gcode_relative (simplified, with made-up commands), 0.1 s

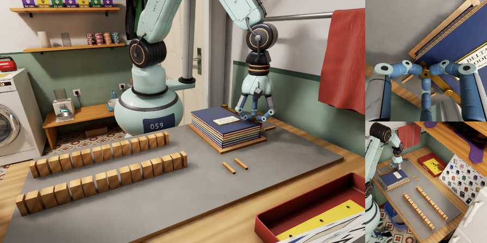R 385 220 80, 0 0 -100, -94 -33 0, 15, tips 0 -16 131, 13 7 132, -13 8 131. Base. Camera 884 -244 363, -84 36 -40, 41 91 -4

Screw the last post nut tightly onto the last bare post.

G91 G1 X-1.1 Y0.2 Z-0.4 A0.0 B0.0 C0.0 S0.0
